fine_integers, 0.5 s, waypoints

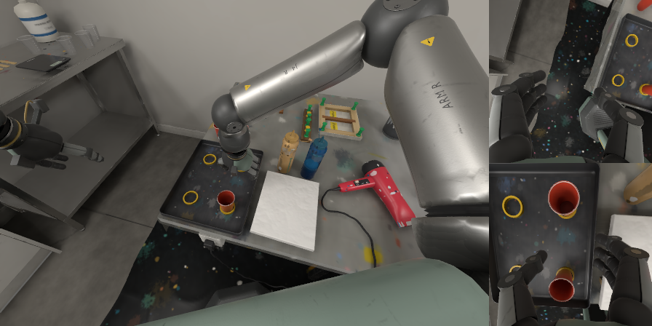R 528 -75 118, 29 -9 -95, -35 -94 -2, 75, tips 0 -47 145, 23 46 147, 0 46 146, -23 46 147. L 537 352 265, 40 -9 -91, -21 -98 1, 77, tips 0 48 145, 23 -46 147, 0 -46 147, -23 -46 147. Base. Camera 130 -13 648, 62 -12 -78, -19 -98 0
52786,-7476,11831,30218,-5508,4784,7522,0,-4733,14511,2303,4608,14689,0,4558,14648,-2303,4599,14677,53708,35183,26547,30064,-3220,6439,7663,0,4806,14521,2303,-4626,14683,0,-4627,14683,-2303,-4629,14683,0,0,0

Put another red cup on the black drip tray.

66063,-13322,12510,30336,-3368,6288,7614,0,-4832,14507,2303,4651,14688,0,4593,14647,-2303,4642,14676,53655,35238,26556,30062,-3214,6441,7709,0,4847,14520,2303,-4705,14684,0,-4705,14684,-2303,-4705,14684,6,2,0
